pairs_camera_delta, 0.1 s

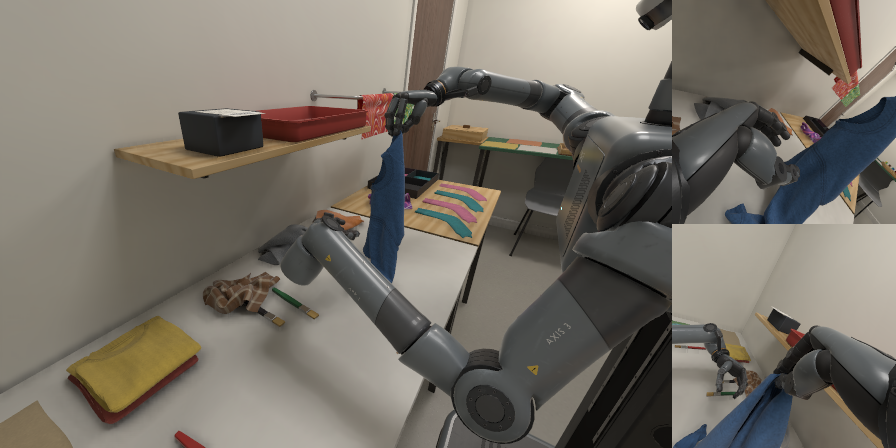R 157 -239 770, -43 90 12, -84 -34 -42, 0, tips 15 39 123, 24 50 125, 6 49 125, -13 47 121. L 27 15 763, 77 -3 64, 61 35 -71, 41, tips 17 -18 123, 26 -76 125, 6 -75 125, -15 -76 121. Base. Camera 1317, 2 -90 -43

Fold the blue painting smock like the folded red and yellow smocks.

R: position x=+2 y=+0 z=-2 rotation rx=+0.1 ry=-4.0 rz=-2.0 thumb thumb_x=+8 thumb_y=+40 thumb_z=-23 index index_x=-2 index_y=-25 index_z=-14 middle middle_x=+0 middle_y=-14 middle_z=-8 ring ring_x=+0 ring_y=+0 ring_z=+0 | L: position x=+4 y=-5 z=+11 rotation rx=+0.1 ry=+6.5 rz=+2.6 grip=-1 thumb thumb_x=+0 thumb_y=+0 thumb_z=+0 index index_x=+0 index_y=+1 index_z=+0 middle middle_x=+0 middle_y=+1 middle_z=+0 ring ring_x=+0 ring_y=+0 ring_z=+0 | base forward=+0 left=+0 turn_left=+0.0
